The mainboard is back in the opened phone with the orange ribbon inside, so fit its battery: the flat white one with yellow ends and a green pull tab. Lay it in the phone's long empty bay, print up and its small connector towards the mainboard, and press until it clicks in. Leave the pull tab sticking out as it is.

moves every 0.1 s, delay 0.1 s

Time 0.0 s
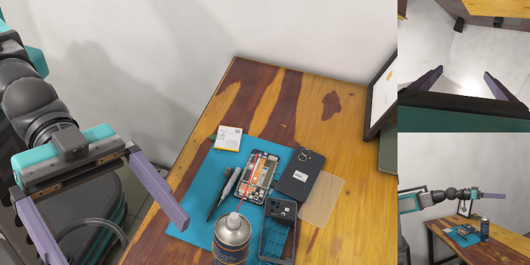C547 R483601299560507421578517560128e426601375

hold
R500498500
R500492500e500492500
R500485501e500485500
R500478501e500478500
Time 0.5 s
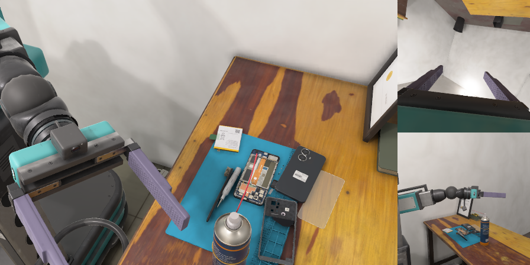C547 R483599299560507421578517560128e426600375

R501474501e500474500
R500470500e501471500
R500471500e500472500
R500478500e501479500
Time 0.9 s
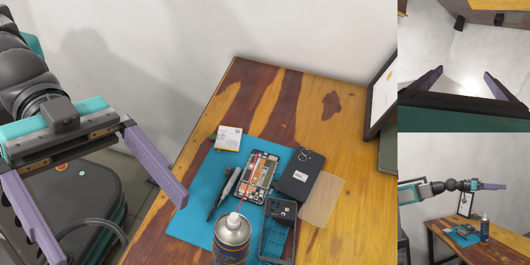C547 R483586299560507421578517560128e426586375

R500482500e500482500
R500480500e500480500
R500477501e500477500
R500477501e500477500
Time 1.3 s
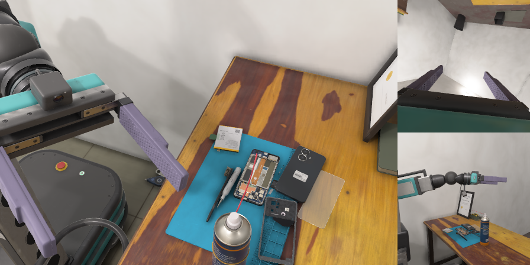C547 R483578299560507421578517560128e426578375

R501478500e501478500
R501481500e500481499
R500486500e499485500
hold
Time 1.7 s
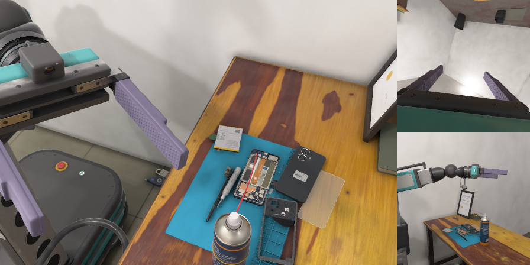C547 R483570299560507421578517561128e426570375

hold
hold
hold
hold
hold
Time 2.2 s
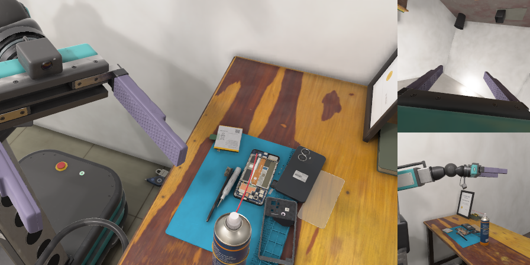C547 R483570299560507421578517561128e426570374

R500499501491499512500
R500499501481498524500
R501499501476497532500
R501500500474497534500
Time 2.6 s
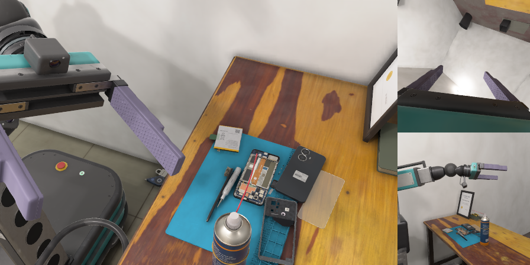C547 R483570299560507421566551555128e426569375

R500500500473497535500
R500500500472497536500
R502499502474496534500
R514500513480495525500
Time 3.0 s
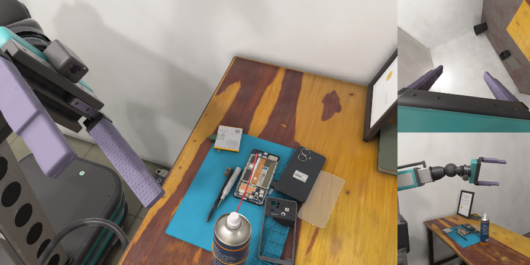C547 R483570299560507420532589532128e426570375

R528502525487493515497
R537504535491491511500
R540506539491489511495
R540509541490489512500
